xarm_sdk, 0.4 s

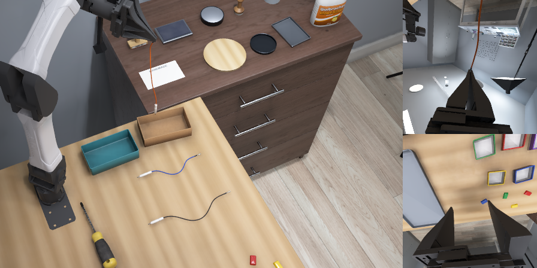R 395 -297 1000, 2 1 -100, -2 100 1, 75. L 396 381 1252, 71 -67 -20, 68 73 -1, 2. Camera 79 -417 2148, 28 48 -83, 89 -45 5
right.set_servo_cartesian([394.7, -296.5, 1000.0, 179.3, 0.9, -178.9])
right.set_gripper_position(850)
left.set_servo_cartesian([395.9, 380.8, 1251.6, -178.4, 78.7, 138.4])
left.set_gripper_position(17)

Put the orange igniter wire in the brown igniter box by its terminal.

left.set_servo_cartesian([395.1, 381.0, 1217.1, -175.2, 75.3, 141.0])
left.set_gripper_position(0)
